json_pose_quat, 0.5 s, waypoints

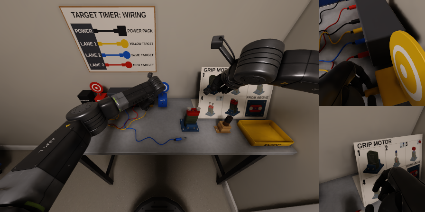R 488 -206 252, 33 33 -88, 71 -70 0, 15, tips 17 26 106, 17 68 108, 7 43 74, -10 41 66, -21 39 59. L 639 69 32, 40 -25 -88, 11 -94 32, 4, tips 15 -33 106, 18 -60 108, 7 -45 63, -10 -42 56, -22 -42 51. Base. Head 0 38. Camera 115 -2 502, 74 0 -67, 0 -100 0
{"right": {"position": [0.488, -0.206, 0.252], "rotation": [0.094, -0.896, -0.373, -0.223], "gripper": 0.015, "thumb": [0.017, 0.026, 0.106], "index": [0.017, 0.068, 0.108], "middle": [0.007, 0.043, 0.074], "ring": [-0.010, 0.041, 0.066], "little": [-0.021, 0.039, 0.059]}, "left": {"position": [0.639, 0.069, 0.032], "rotation": [0.147, 0.966, 0.088, 0.196], "gripper": 0.004, "thumb": [0.015, -0.033, 0.106], "index": [0.018, -0.060, 0.108], "middle": [0.007, -0.045, 0.063], "ring": [-0.010, -0.042, 0.056], "little": [-0.022, -0.042, 0.051]}, "base": [0.000, 0.000, 0.000], "head": [0.000, 0.664]}

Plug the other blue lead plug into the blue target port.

{"right": {"rotation": [0.094, -0.896, -0.373, -0.224]}, "left": {"position": [0.639, 0.069, 0.031], "rotation": [0.147, 0.966, 0.088, 0.195], "gripper": 0.014, "thumb": [0.016, -0.026, 0.106], "index": [0.017, -0.068, 0.108], "middle": [0.006, -0.043, 0.073], "ring": [-0.010, -0.040, 0.064], "little": [-0.021, -0.040, 0.057]}, "head": [0.001, 0.663]}
